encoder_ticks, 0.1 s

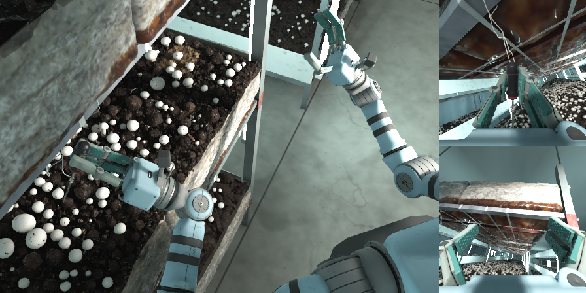R joints 48 -12 65 125 -50 67, 575 13 1427, 32 59 74, 76 -63 16, 120. L joints 9 67 120 -47 -82 -127, 384 567 1442, 38 76 53, 92 -27 -27, 20. Torso joints 488. Camera -166 501 2116, 58 -20 -79, -33 -94 0
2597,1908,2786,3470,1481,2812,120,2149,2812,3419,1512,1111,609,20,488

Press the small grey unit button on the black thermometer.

2596,1907,2788,3469,1482,2812,120,2119,2830,3411,1513,1095,644,12,488
